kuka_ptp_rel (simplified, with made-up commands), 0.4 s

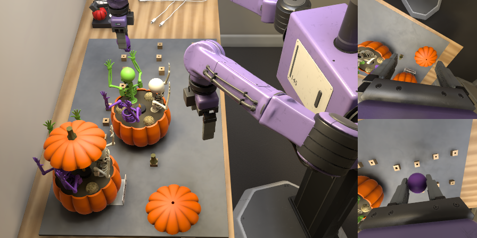R joints 86 64 97 67 -56 -113 -125, 559 -512 171, 1 0 -100, -27 -96 0, 43. L joints 129 21 70 101 96 97 -138, 424 16 292, 0 0 -100, 0 100 0, 94. Torso joints 773. Base. Camera 638 666 1100, -15 -63 -76, -97 25 -2

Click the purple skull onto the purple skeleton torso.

R: PTP_REL {A1 10.46, A2 -2.76, A3 -4.46, A4 3.23, A5 8.73, A6 -9.56, A7 26.79}
R: GRIP(30.2)
L: PTP_REL {A1 -0.01, A2 0.08, A3 -0.02, A4 0.03, A5 -0.01, A6 -0.02, A7 -0.04}
